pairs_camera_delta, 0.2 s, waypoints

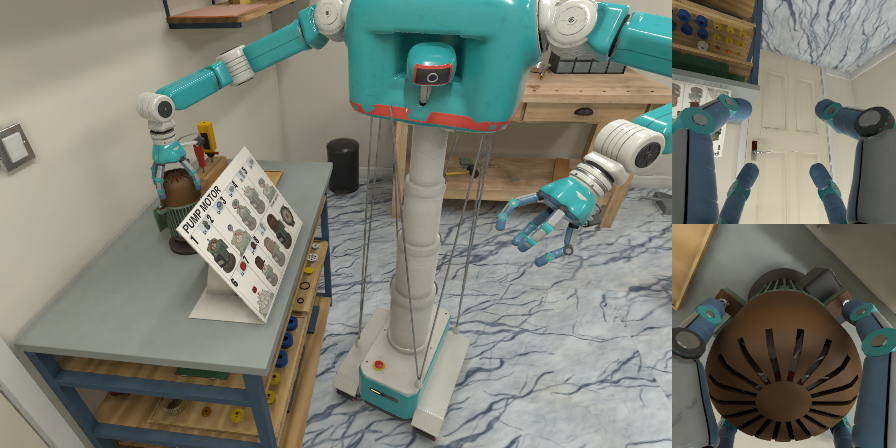R -443 -112 1094, 3 83 56, -26 54 -80, 119, tips 0 -67 124, 65 0 124, 0 66 123, -67 0 124. L 315 31 667, -65 71 26, 69 70 -19, 70, tips 0 42 123, 42 0 123, 0 -41 123, -42 0 123. Base. Camera 1528, -3 -83 -56

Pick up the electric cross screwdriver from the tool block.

R: position x=+0 y=+0 z=+0 grip=+5 thumb thumb_x=+0 thumb_y=-3 thumb_z=-1 index index_x=+3 index_y=+0 index_z=+0 middle middle_x=+0 middle_y=+3 middle_z=+0 ring ring_x=-2 ring_y=+0 ring_z=+0 | L: position x=+0 y=+0 z=+0 grip=+1 thumb thumb_x=+0 thumb_y=+0 thumb_z=+0 index index_x=+0 index_y=+0 index_z=+0 middle middle_x=+0 middle_y=+0 middle_z=+0 ring ring_x=+0 ring_y=+0 ring_z=+0 | base forward=+0 left=+0 turn_left=+0.0
